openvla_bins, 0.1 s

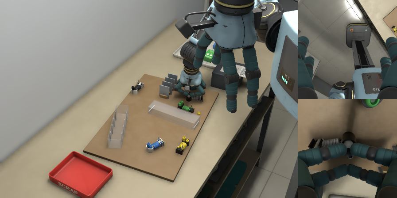R 168 -19 1674, 4 68 73, -97 -16 20, 3, tips 18 -8 107, 19 11 106, -19 6 108, -19 -6 107. L 128 -33 705, 0 79 61, -32 -58 75, 112, tips 19 66 131, 19 -66 131, -19 -66 131, -19 66 131. Base. Camera 1040, 0 -79 -61

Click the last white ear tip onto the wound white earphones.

128 125 126 128 128 128 11 128 126 128 128 130 128 128 130 128 128 126 128 128 128 128 128 128 128 255 128 128 128 128 128 128 128 128 128 128 128 128 128 128 128
